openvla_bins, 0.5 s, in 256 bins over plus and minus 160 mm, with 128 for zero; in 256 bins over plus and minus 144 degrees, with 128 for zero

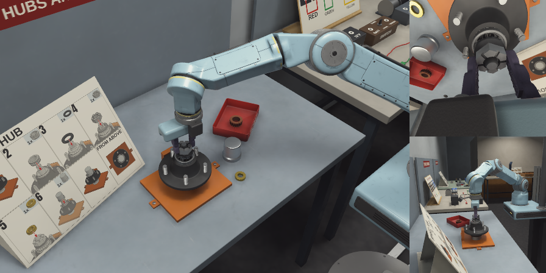R -39 17 1048, 1 73 68, -86 35 -37, 36. Base. Camera 1755, 0 -72 -69

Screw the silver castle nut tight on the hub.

129 131 126 128 135 135 91 128 128 128
